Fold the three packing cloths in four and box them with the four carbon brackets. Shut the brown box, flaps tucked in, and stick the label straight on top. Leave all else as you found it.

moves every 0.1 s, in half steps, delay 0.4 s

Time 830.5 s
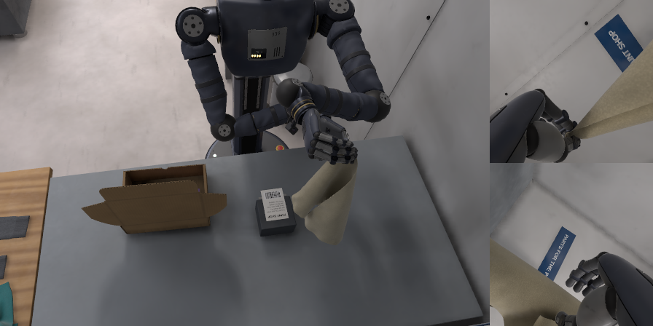C561 R572733384466501406593486466037t515521624i521572625m504573625r487573621l472575609e489746422 L563668348587495451549509587000t513459624i521451625m505450625r488453621l472451610e601703412

hold
hold
hold
hold
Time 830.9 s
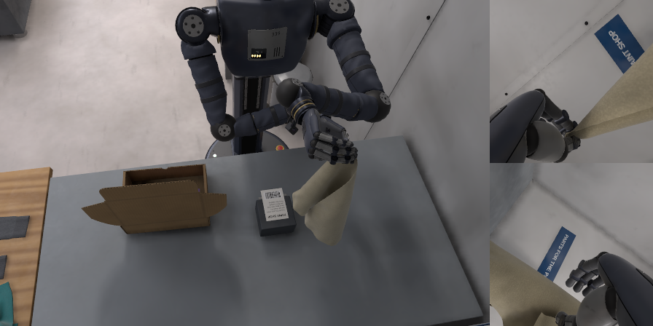C561 R572733384466501406593486466037t515521624i521572625m504573625r487573621l472575609e489746422 L563668348587495451549509587000t513459624i521451625m505450625r488453621l472451610e601703412

hold
hold
hold
hold
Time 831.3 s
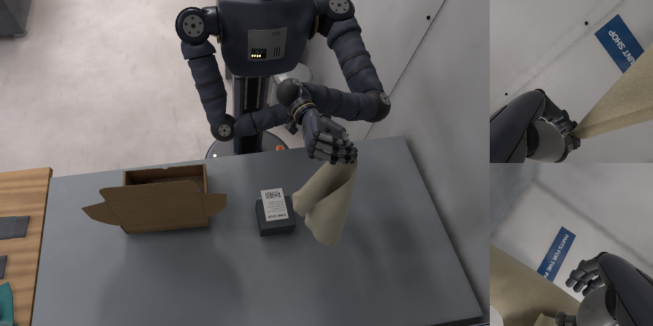C561 R572733384466501406593486466037t515521624i521572625m504573625r487573621l472575609e489746422 L563668348587495451549509587000t513459624i521451625m505450625r488453621l472451610e601703412

hold
hold
hold
hold
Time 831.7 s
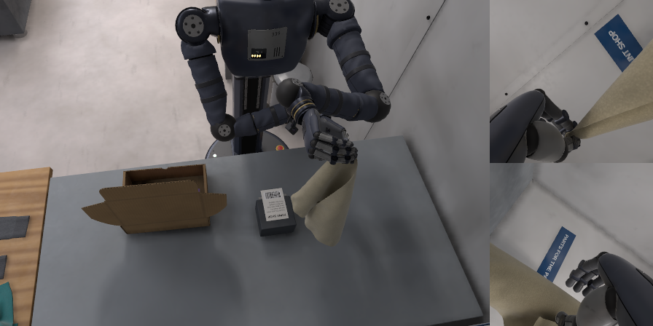C561 R572733384466501406593486466037t515521624i521572625m504573625r487573621l472575609e489746422 L563668348587495452549509587000t513459624i521451625m505450625r488453621l472451610e601703412

hold
hold
hold
hold
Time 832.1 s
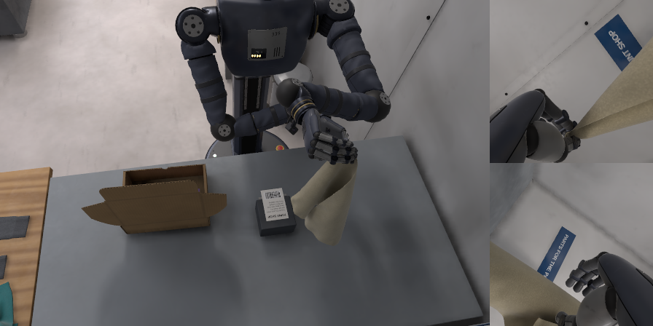C561 R572733384466501406593486466037t515521624i521572625m504573625r487573621l472575609e489746422 L563668348587495452549509587000t513459624i521451625m505450625r488453621l472451610e601703412

hold
hold
hold
hold
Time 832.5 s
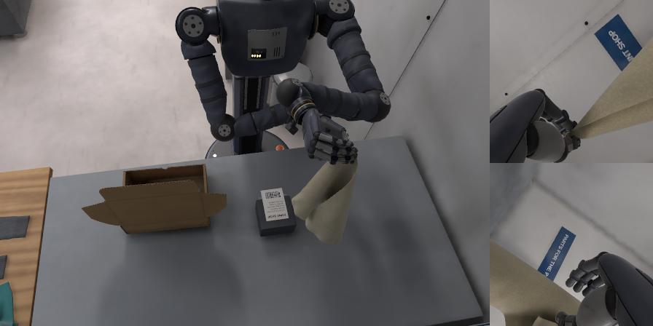C561 R572733384466501406593486466037t515521624i521572625m504573625r487573621l472575609e489746422 L563668348587495451549509587000t513459624i521451625m505450625r488453621l472451610e601703412

hold
hold
hold
hold
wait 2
